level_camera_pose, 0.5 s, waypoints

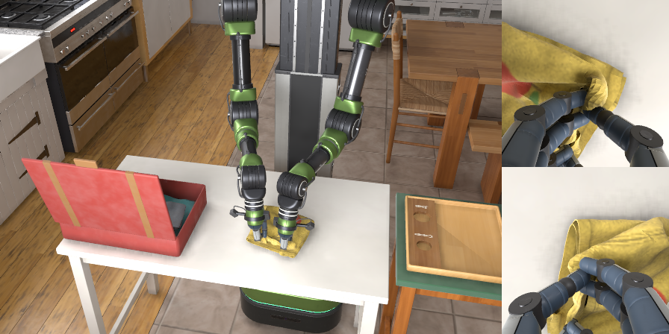R 16 1188 1359, 15 95 29, 15 -31 94, 0, tips 0 -3 143, 12 3 147, -12 -2 144. L 95 1189 1320, 0 94 33, -21 32 -92, 0, tips 0 6 145, 12 -5 147, -12 -1 146. Base. Camera 1232, -1 56 83, 100 1 0
R504797590515595529515469594000t500500500i500500500m500500500 L524797580500594533479532408000t500500500i500500500m500500500 B500500500

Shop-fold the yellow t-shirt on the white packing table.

R503798588517591537513461591000t500525483i500475485m500480488 L523799579502591541479540411001t500471481i500525486m500524486
